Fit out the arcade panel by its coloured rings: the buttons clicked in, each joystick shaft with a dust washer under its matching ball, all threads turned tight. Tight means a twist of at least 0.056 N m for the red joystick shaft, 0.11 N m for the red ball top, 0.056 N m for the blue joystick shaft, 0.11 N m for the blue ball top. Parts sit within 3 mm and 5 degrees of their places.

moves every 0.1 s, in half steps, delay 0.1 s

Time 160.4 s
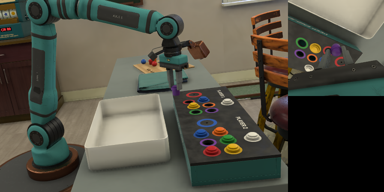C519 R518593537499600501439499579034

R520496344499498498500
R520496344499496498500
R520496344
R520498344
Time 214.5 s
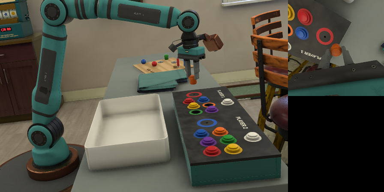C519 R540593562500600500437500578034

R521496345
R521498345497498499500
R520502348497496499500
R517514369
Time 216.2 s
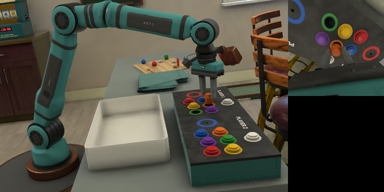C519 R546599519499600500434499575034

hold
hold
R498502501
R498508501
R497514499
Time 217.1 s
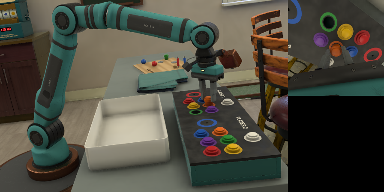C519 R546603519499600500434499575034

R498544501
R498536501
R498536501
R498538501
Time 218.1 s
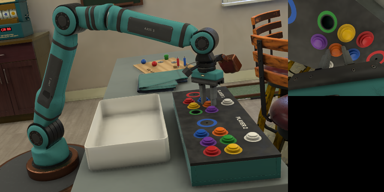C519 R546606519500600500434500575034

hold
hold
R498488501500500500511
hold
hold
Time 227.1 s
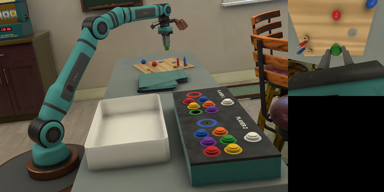C519 R526593770500600500450500587034

R500496342
R500496342
R500496342
R500496342
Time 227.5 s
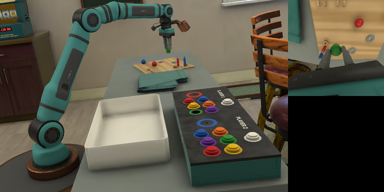C519 R526593743499600500450499586034

R500496342
R500496342
R500496342499498498500
R500496342
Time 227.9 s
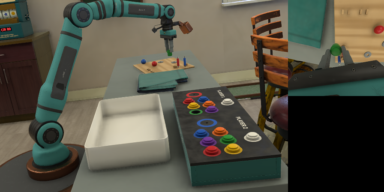C519 R527593718500600501450499586034

R501496344
R500496342
R501496344498498501500
R500496342
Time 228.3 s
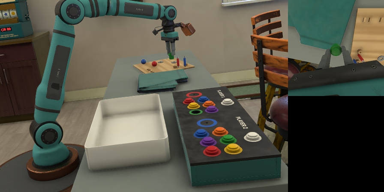C519 R527593697500600501449500586034

R500498342
R500498342
R500498342
R500496342
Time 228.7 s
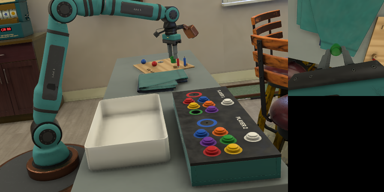C519 R528593673500600500448500586034

R500496342
R501496344
R501496344499498498500
R501498344
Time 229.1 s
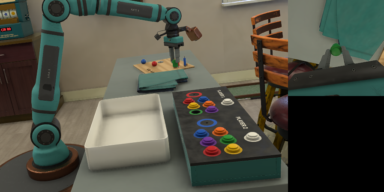C519 R529593646500600500448499586034

R501496344
R500498342
R501498344
R501498344498498501500
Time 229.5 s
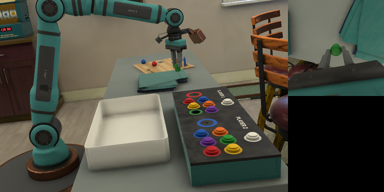C519 R529593624500600500448500585034

R501498344
R501498344
R501498344
R499496345
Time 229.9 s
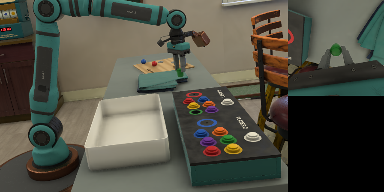C519 R530593597500600500447499585034

R499496345
R499496345
R499498345
R500498347500498500500
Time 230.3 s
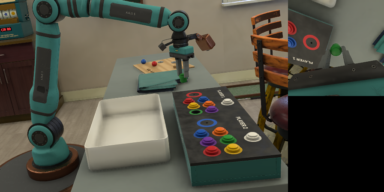C519 R530593573500600500447499585034

R500498347
R502498346
R502498346497498499500
R499496345
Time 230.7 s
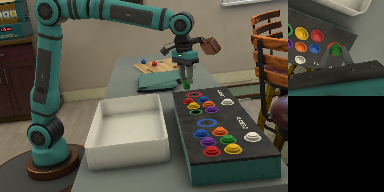C519 R531593549500600501446499584034

R499496345
R499498348
R500502350
R499514371
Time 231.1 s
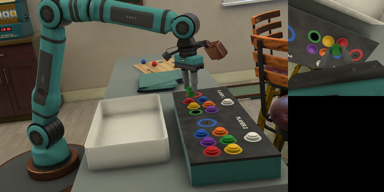C519 R531593524500600500446500584034

R499530407
R499534448
R499526479
R498512494
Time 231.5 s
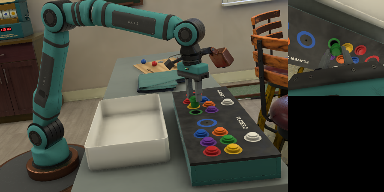C519 R532597507500600500446500584034

R497502499500498500500
hold
hold
hold
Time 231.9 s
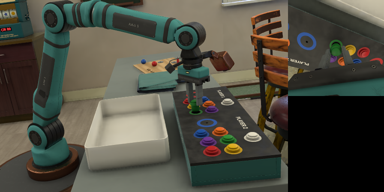C519 R532599506500600500445500584034

R499500503
R499506503
R499512503
R498518501
R498528501
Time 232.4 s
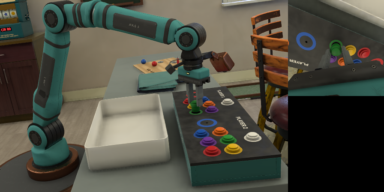C519 R532600506499600500445500583034

R498538501
R497544502
R497544502
R497538502
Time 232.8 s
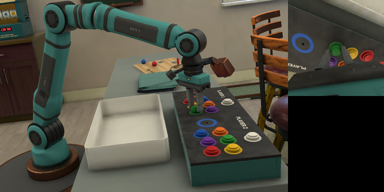C519 R532605506499600500445500583034

R498536501
R498538501
R498536501
R498516501
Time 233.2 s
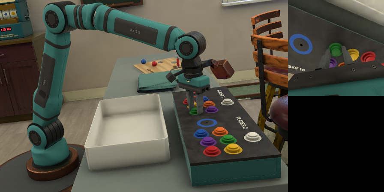C519 R532606506500600500445500583034

R498496501
R498490501
R498488501
hold
hold
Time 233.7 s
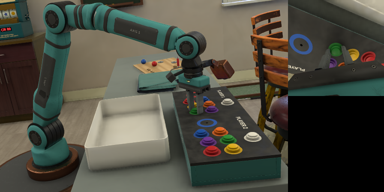C519 R532606506500600500445500583034

hold
R498488501500500500511
hold
hold
hold
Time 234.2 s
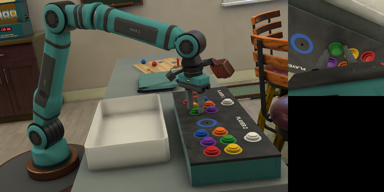C519 R532605506500600500445500583045

R498484504
R499456506
R500438529500496500481
R504438569500488500500
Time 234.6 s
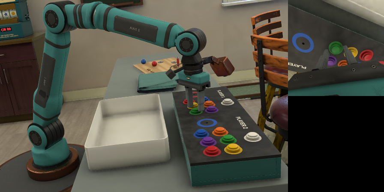C519 R532604506500600500445500583045

R507452610500480500500
R510470637500474500500
R511484648500470500500
R510494651500470500500
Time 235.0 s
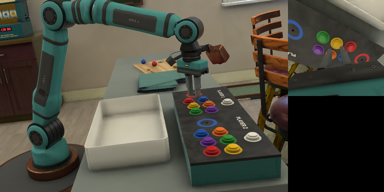C519 R533596519500600500438500579026

R511496653502470499500
R510498654502472499500
R511496653502472499500
R510498654501472502500
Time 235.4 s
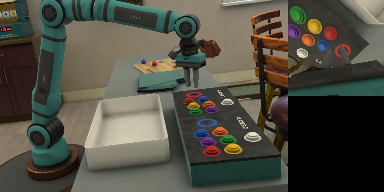C519 R535595546500600499425500566026

R511498653501470502500
R511496653503470501500
R511496653502470499500
R510496654502472499500
